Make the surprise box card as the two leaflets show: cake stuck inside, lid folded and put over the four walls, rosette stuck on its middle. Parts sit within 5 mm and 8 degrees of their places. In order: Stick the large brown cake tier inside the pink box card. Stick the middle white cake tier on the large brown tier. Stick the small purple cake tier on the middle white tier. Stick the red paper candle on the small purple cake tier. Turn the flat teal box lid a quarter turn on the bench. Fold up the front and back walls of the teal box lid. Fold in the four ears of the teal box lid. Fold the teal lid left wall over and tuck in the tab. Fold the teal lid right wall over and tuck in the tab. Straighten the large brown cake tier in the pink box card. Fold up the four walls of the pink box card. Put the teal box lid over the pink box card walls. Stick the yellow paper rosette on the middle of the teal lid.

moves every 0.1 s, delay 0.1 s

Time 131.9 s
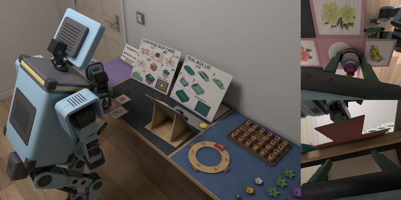C538 R416792577567453558565500424110e417785486 L423775585500600500412500453054e376717646

R499490500501500499500
R498479499
R497474498501500498500
R497474498501500498500
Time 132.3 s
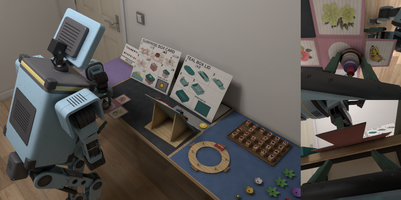C538 R415787576567452557565500424110e418785485 L423775585500600500412500453054e376717646

R498478499e507500498
R499482500501500499500
R500484500
R500486500
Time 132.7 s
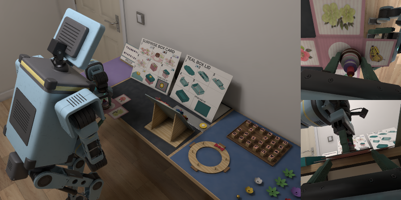C538 R415778576566450557565500424110e421785483 L423775585500600500412500453054e376717646

R500492500
hold
R500500500
hold
R500500500500500500473
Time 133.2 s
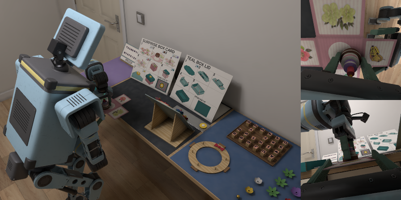C538 R415774576566450556565500424110e421785483 L423775585500600500412500453054e376717646

hold
hold
hold
hold
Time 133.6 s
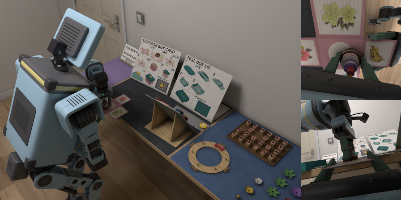C538 R415774576566450556565500424086e421785483 L423775585500600501412500453054e376717646

hold
R500500500500500500496 L500498500
L500496500
L500494500
L500495500
L501495500
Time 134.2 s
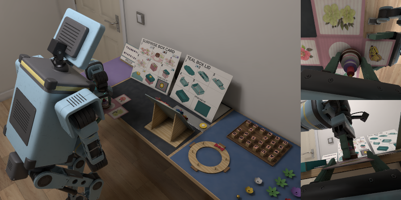C538 R415774576566450556565500424086e421785483 L422773585500600500412500453054e376716646

L501495500
hold
hold
hold
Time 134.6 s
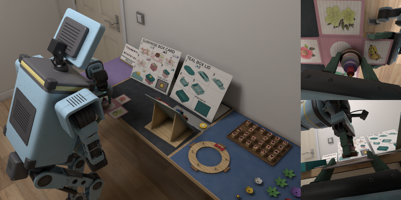C538 R415774576566450556565500424086e421785483 L423771585500600500412500453054e376715646

L502500501500498500500
L505500502500495500500
L507500503500494500500
L507500503500494500500
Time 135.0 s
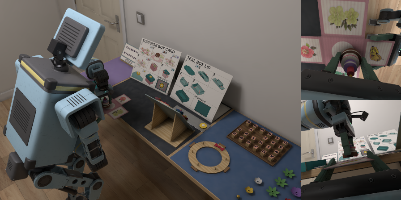C538 R415774576566450556565500424086e421785483 L424771585500600500414500449054e377715646

L506500502500494500500
L506500502500495500500
L506500502500495499500
L507500503500494499500
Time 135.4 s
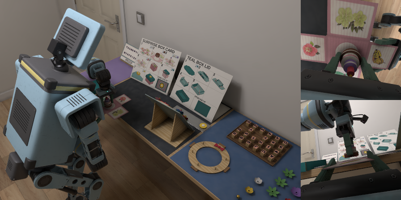C538 R415774576566450556565500424086e421785483 L427771586499600500418500442054e377715646

L507500503500494500500
L506500502500495500500
L504500501500497500500
hold
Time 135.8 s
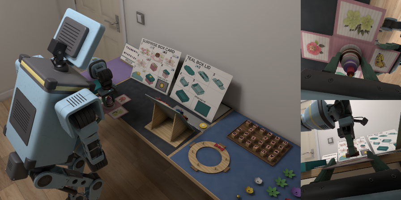C538 R415774576566450556565500424086e421785483 L429771588500600500423500436054e378715645

hold
hold
L500504500
L500509500
L500511500
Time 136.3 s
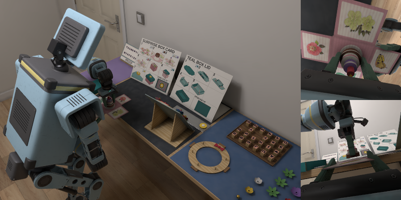C538 R415774576566450556565500424086e421785483 L430773588500600500423500436054e378716645

L500509500
L500505499
L500504499
hold
hold
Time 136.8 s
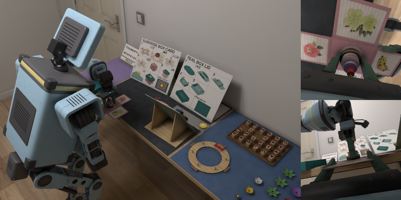C538 R415774576566450557565499424086e421785482 L430775588500600500423500436054e378717645

R500499500501500500524
hold
hold
hold
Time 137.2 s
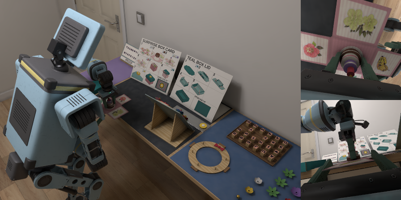C538 R415774576566450556565500424110e421785482 L430775588500600501423500436054e378718645

hold
hold
R500506500500500501500
R501517501499500501500
R502526501499500501500
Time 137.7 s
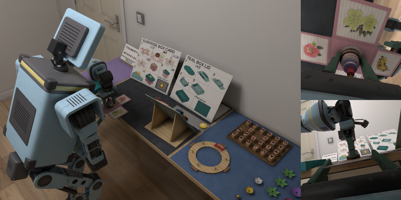C538 R414776576566450556565500424110e421785483 L430775588500600501423500436054e378718645

R503529501499500501500
R503528501499500502500 L500500500
R503527501499500502500 L500496500
R502520500499500501500 L500493500
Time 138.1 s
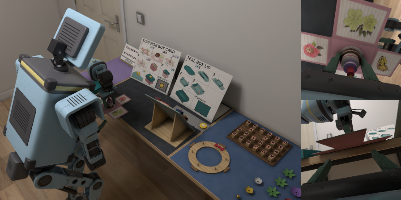C538 R416788576567452557565500424110e418785485 L430775588500600500423500436054e378718645

R501509500
R500502500
hold
hold
L500490500
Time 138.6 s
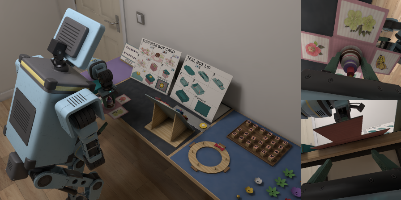C538 R416791576567453557565500424110e417785486 L430773588500600500423500436054e378717645

L500483500
L500493500
L500510500
L500515500
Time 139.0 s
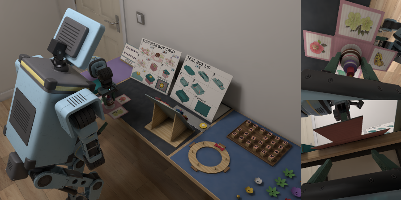C538 R416791576567453557565500424110e417785486 L430769588500600500423500436054e378715645

L500511500
L500507500
L500506500
hold
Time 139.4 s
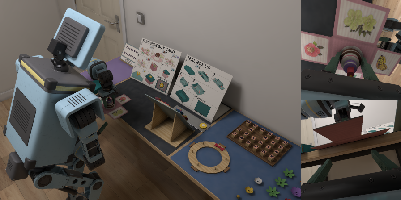C538 R416791576567453557565500424110e417785486 L430774588500600500423500436054e378717645

hold
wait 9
L500499500
L500498500
L500496500
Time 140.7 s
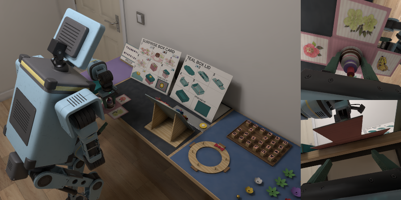C538 R416791576567453557565500424110e417785486 L430775588500600500423500436054e378718645

L500495500
hold
hold
hold
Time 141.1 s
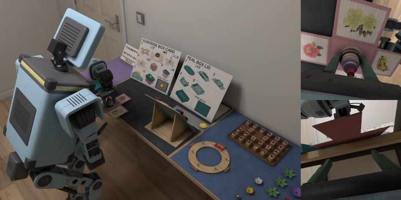C538 R416791576567453557565500424110e417785486 L430773588500600500423500436054e378717645

L500503500
L500506500
L500505500
hold
hold
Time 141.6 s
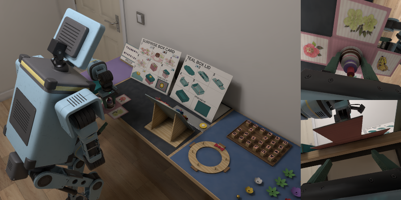C538 R416791576567453557565500424110e417785486 L430775588500600500423500436054e378718645

L500500500500500500516
hold
hold
hold
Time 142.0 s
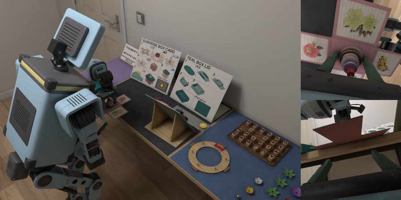C538 R416791576567453557565500424110e417785486 L430775588500600500423500436070e378718645

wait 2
R502498502498500502500 L500503500
R504494504496500505500 L500508500e500501500
R507491506493501509500 L500509500
R508488508491502512500
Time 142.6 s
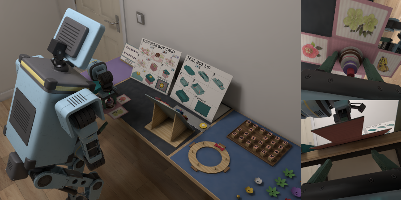C538 R417790577569457559565500424110e418785485 L430776588500600500423500436070e378718645

R509487510490501513500
R510486510490501513500e498500493
R509484508490501512500
R506483505492500510500
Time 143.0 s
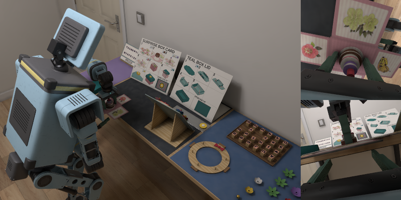C538 R421785581576479562563500422110e416785480 L430776588500600500423500436070e378718645

R504483503494500508500
R502484502496500506500
R501483502497500504500
R502479502499500502500
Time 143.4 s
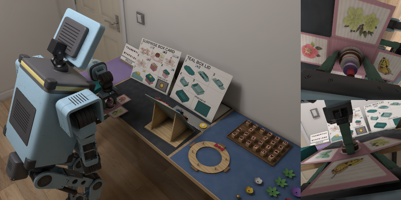C538 R422779582578496563563500422110e414785478 L430776588500600500423500436070e378718645

R504476504500500501500
R509474508
R515481512500500499500
R518491514499500500500
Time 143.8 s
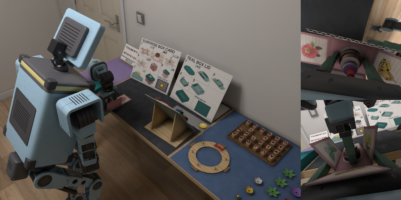C538 R424771584578500563563500422110e412785480 L430776588499600499423499436070e378718645

R520496515499500502500e510500513
R521499515498500502500
R518500513497500503500
R513502510497500504500
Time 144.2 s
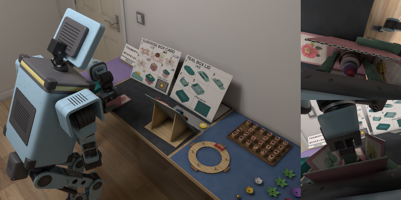C538 R432768590578503563563500422110e415785485 L430776588500600500423500436070e378718645

R508502506497500504500
hold
hold
hold
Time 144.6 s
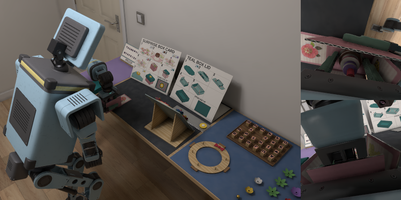C538 R435768593578508563563500422110e415785487 L430776588500600500423500436070e378718645

R500501501500500500490 L500493499
R500500501500500500490 L500480499
R500500500500500500495 L500467500
L500462501
